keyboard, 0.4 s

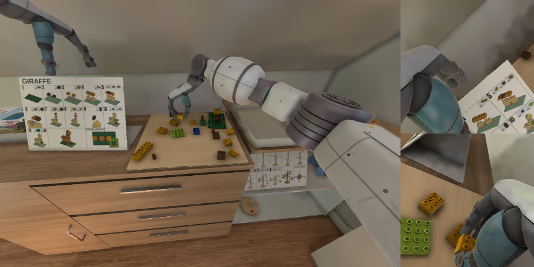R -103 330 613, 0 100 -1, -98 1 21, 25, tips 21 34 153, 29 79 155, 5 80 154. L -437 84 506, 0 100 0, -20 0 -98, 119, tips 21 14 152, 30 -130 154, 6 -130 154. Base. Camera 1252, 0 59 80, 100 0 0

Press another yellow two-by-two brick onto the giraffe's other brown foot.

R> d86 r5 w10 q4 x15
